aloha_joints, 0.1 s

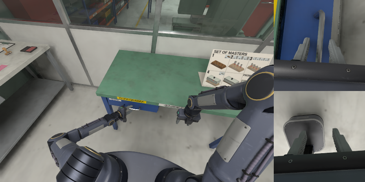R joints -17 34 -22 118 -16 30 12, 396 -212 918, 1 0 -100, 0 -100 0, 54. L joints 73 107 55 90 -121 -2 -83, 548 154 729, 74 -57 -35, -43 -1 -90, 40. Torso joints 576. Base. Head 10 50. Camera 49 14 1585, 63 11 -77, 17 -98 0
[1.280, 1.875, 0.955, 1.573, -2.119, -0.035, -1.453, 0.36, -0.301, 0.585, -0.390, 2.068, -0.273, 0.523, 0.212, 0.49, 0.576, 0.000, 0.000, 0.000, 0.174, 0.873]

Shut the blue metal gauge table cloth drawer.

[1.328, 1.840, 0.936, 1.626, -2.119, -0.044, -1.455, 0.36, -0.312, 0.578, -0.398, 2.096, -0.280, 0.505, 0.223, 0.49, 0.576, 0.000, 0.000, 0.000, 0.174, 0.873]
